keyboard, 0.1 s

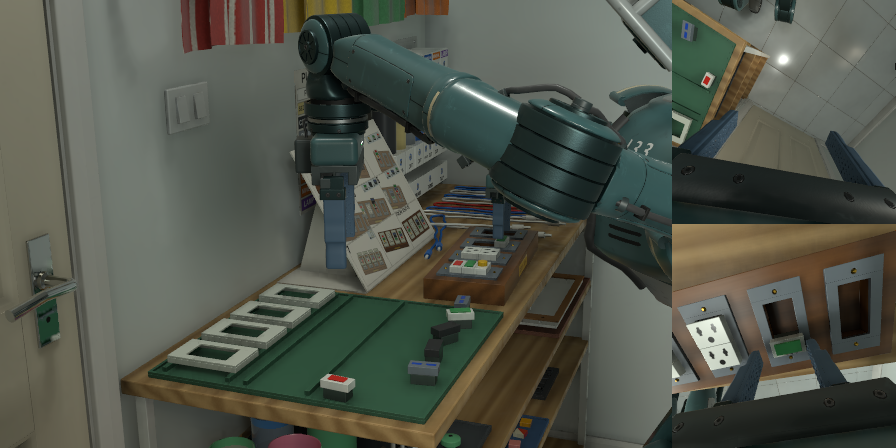R 319 496 1802, -1 100 0, 36 1 93, 56. L -2 273 963, 0 100 0, -9 0 -100, 110. Base. Camera 1396, -1 26 97, 100 3 0

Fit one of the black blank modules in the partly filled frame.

R> a8 r6 s21 e2
